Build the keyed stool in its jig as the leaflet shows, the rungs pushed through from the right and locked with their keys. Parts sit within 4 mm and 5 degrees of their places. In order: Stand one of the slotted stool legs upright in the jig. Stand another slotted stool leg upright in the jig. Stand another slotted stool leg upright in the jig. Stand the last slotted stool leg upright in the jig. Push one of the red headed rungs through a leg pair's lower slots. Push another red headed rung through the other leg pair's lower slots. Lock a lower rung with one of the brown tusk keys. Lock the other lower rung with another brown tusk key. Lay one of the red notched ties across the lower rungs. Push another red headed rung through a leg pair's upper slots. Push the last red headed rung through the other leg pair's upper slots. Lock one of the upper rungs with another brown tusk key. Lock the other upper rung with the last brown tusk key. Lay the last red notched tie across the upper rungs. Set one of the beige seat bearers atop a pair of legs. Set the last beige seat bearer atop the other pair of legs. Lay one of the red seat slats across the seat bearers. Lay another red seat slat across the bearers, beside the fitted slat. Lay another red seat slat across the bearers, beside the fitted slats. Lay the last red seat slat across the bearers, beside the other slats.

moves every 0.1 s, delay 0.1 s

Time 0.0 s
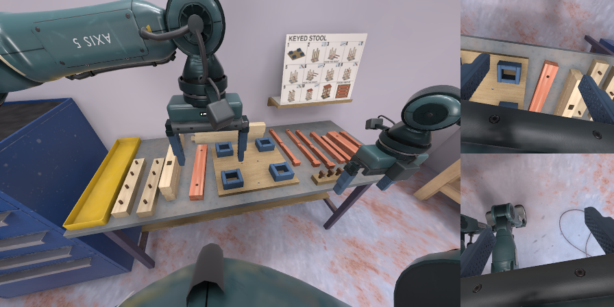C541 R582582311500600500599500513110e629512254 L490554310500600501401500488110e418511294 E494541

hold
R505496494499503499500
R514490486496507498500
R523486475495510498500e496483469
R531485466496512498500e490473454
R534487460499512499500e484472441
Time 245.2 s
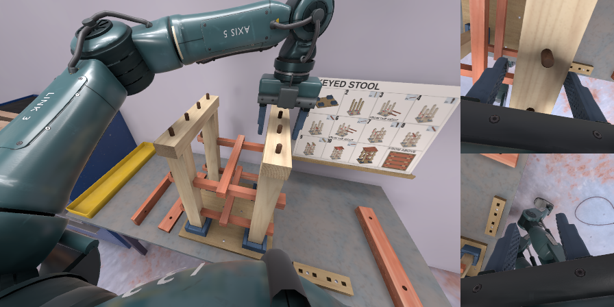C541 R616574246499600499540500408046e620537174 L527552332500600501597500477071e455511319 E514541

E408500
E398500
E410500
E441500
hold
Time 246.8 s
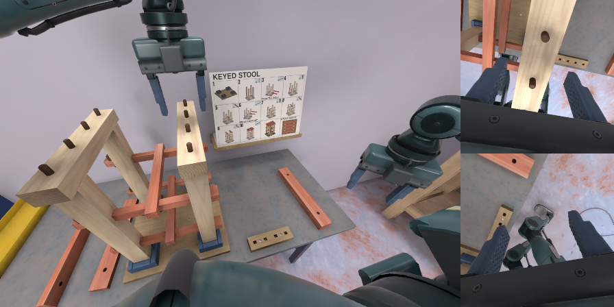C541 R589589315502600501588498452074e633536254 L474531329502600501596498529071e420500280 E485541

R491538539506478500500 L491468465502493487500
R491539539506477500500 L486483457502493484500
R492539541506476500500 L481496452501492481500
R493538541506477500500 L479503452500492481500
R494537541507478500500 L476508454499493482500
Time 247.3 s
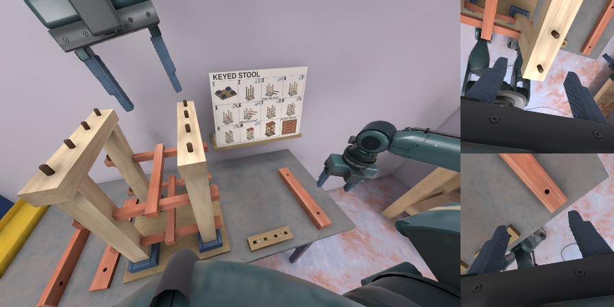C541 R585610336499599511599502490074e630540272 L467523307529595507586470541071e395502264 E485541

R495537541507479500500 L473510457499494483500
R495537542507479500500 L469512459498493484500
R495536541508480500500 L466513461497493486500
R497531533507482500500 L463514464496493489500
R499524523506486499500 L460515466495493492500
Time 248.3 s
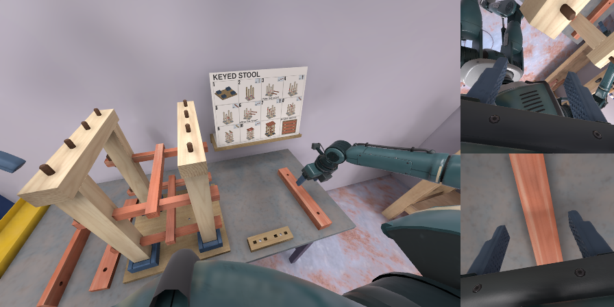C541 R582632359492597523595500532074e623548288 L428538272554584510559454566071e368533211 E485541

L449525484492490510500
L449527486492490513500
L448530486492489515500
L450532486493489517500
L452535486493488519500
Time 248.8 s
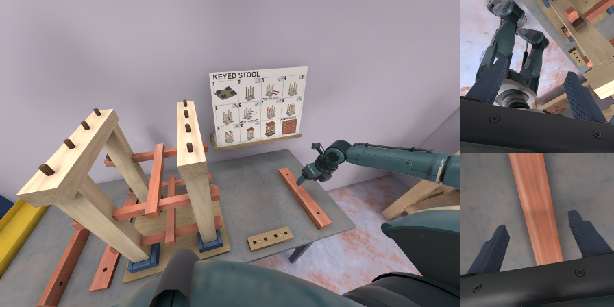C541 R582632359492597524595500532074e623548288 L402552264533594507553476581071e371538197 E485541

L456537483494488520500
L461538477494488520500e511510471
Re499497502 L472535467496489517500e516510462
L484529461497490512500e523503453
L495518462499493507500e526494454
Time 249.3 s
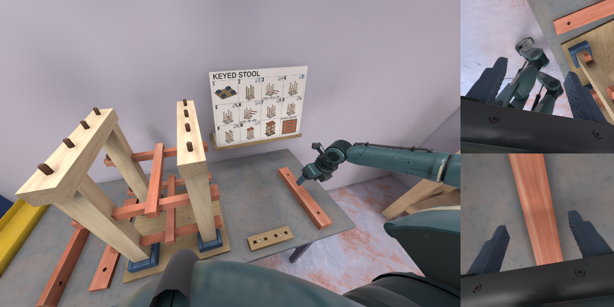C541 R582632359492597524595500532074e623547288 L386570249503600502538497592071e379542179 E485541

L502508469499496504500e523491464
L504502482e515494479
Le507496493
hold
hold
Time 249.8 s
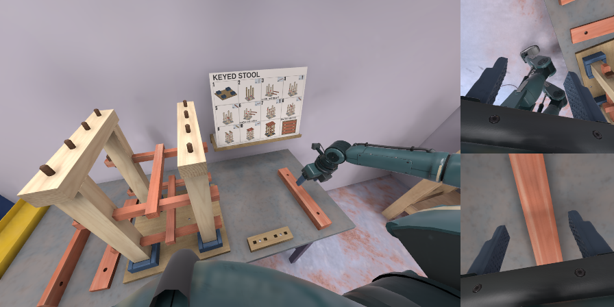C541 R582632359492597524595500532074e623547288 L387573241500600501535499594071e386540169 E485541

R499511500
R499523500
R500531500499500501500
R500532501
R500531500
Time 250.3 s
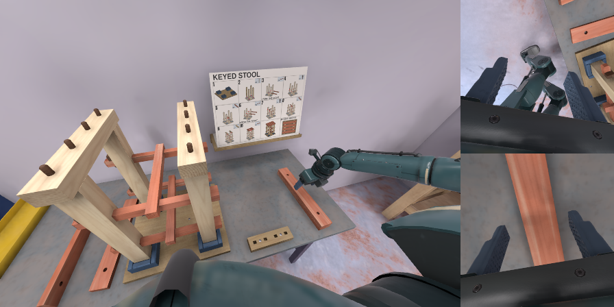C541 R581643359491597523595501532074e620551292 L387573241500600501535499594071e385539169 E485541

R500529499
R501521500
R500515500
R500507500
hold
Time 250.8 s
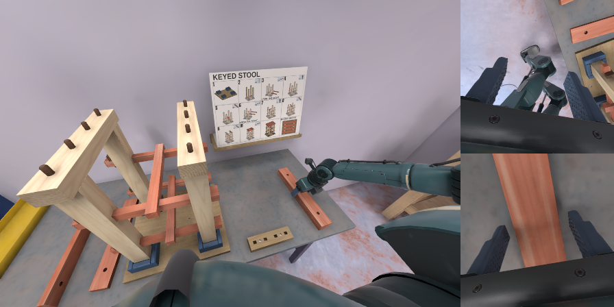C541 R581653359491597523595501532074e617555294 L387573241500600501535499594071e385540169 E485541

hold
R500500500500500500460
R500500500500500500460
R500500500500500500460
R500500500500500500460
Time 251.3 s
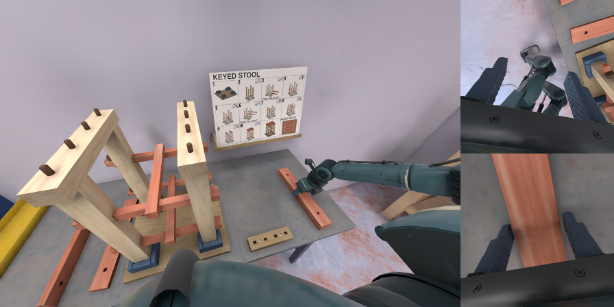C541 R581653359491597523595501532052e617555294 L387573241500600501535499594071e385540169 E485541

R500500500500500500460
R500500500500500500490
R500500500500500500490
R500500500500500500490
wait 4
R500488500
R499476500500499500500
R495465500500495500500
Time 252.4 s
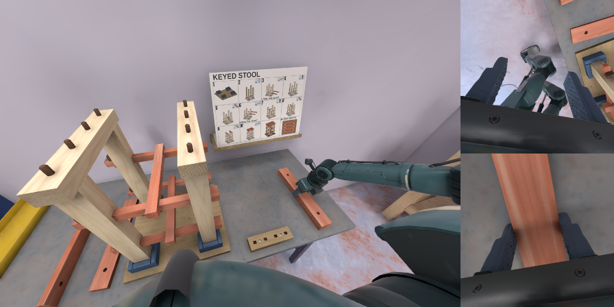C541 R581651359491597523595501532052e619553293 L387573241500600501535499594071e385539169 E485541

R490461498499490501500
R483455498499487502500
R479450497499486503500
R476448496499486503500
R475448496499486504500
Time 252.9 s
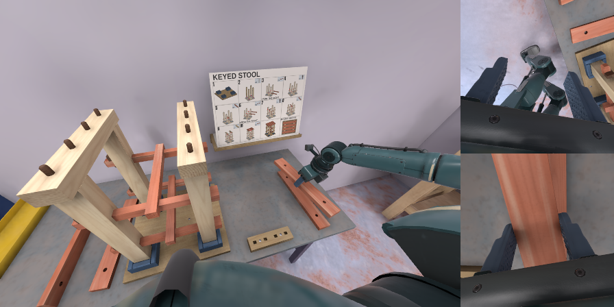C541 R574628357484597519586504550052e622547289 L387573241500600501535499594071e385539169 E485541

R475450496500486504500
R474449496500486505500
R473449495500486504500
R473450496500486504500e497491507
R472450496501487504500e496491509
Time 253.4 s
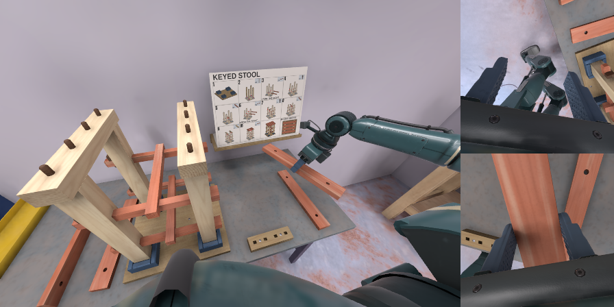C541 R561602355474596513570509570052e622543289 L387573241500600501535499594071e385539169 E485541

R472451496501487504500e493492513
R471451496501487504500e491494514
R470450497501487504500e488492517
R470452497501487503500e487490518
R469452497502487503500e484489521
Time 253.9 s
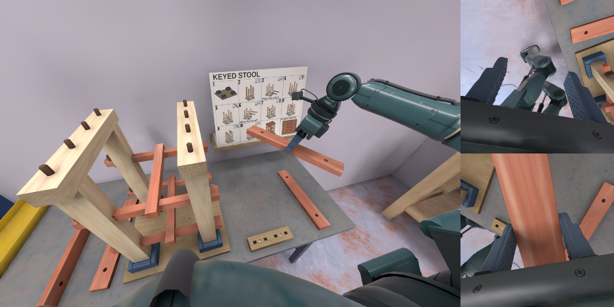C541 R546576353465593508551512585052e617539297 L387573241500600501535499594071e385540169 E485541

R467453497502487503500e481486522
R466454498502487502500e478487524
R466456499503487501500e474486525
R464456499503487501500e470481525
R463459500503488501500
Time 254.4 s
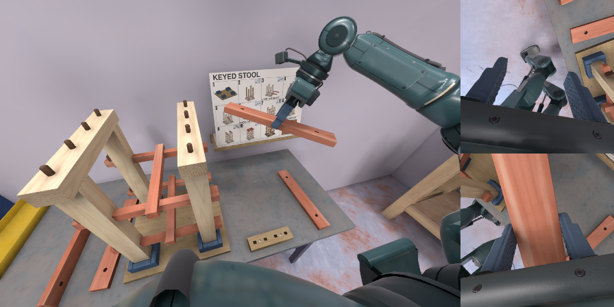C541 R529552351461592502529510595052e604531310 L387573241500600501535499594071e385540169 E485541

R461460500503487500500
R459463502503487499500
R457465503503487497500
R454470505504488496500
R454475506504488496500
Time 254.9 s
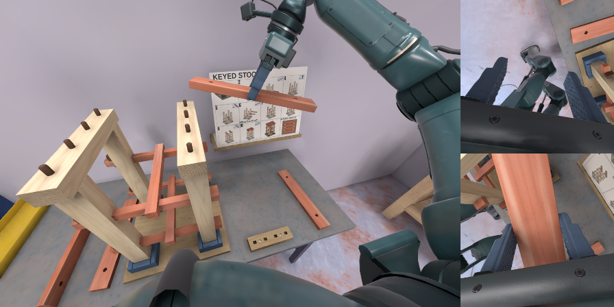C541 R508533352463593497506505600052e581519320 L387572241500600501535499594071e385539169 E485541

R459483507503489496500e452479507
R469490506502492496500
R483495504501496498500
hold
hold
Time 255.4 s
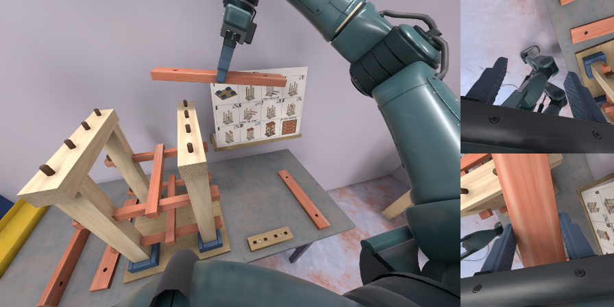C541 R492527354469595496492502600052e564513322 L387573241500600501535499594071e386540169 E485541

hold
hold
B500504500
B500509500
B500516500
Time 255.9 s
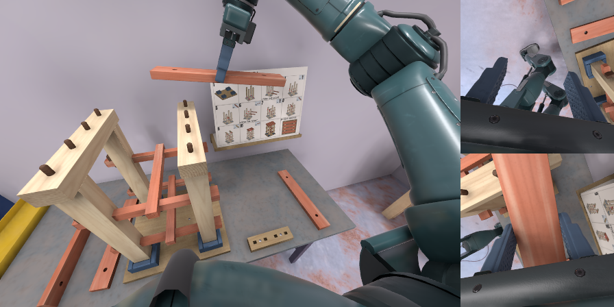C541 R492527354469595496492502600052e564513322 L386572241500600501535500594071e384539169 E485541

B500523500
B500528500
B500532499
B500534499
B500536499
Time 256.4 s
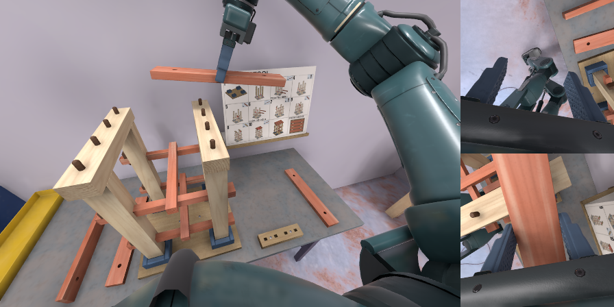C541 R492527354469595496492502600052e563513322 L387573241500600501535499594071e384540168 E485541

B500536500
B500535500
B501532499
B501527499
B500522499
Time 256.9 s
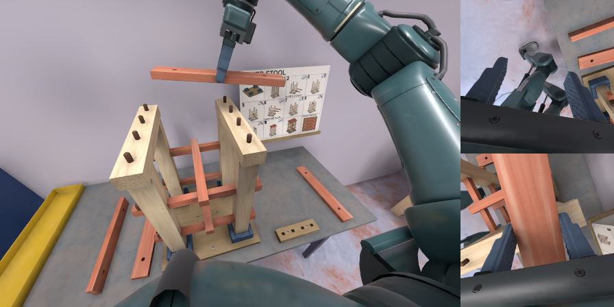C541 R492527354469595496492502600052e563513322 L387573241500600501535499594071e384540169 E485541

B500516500
B500510500
hold
hold
hold
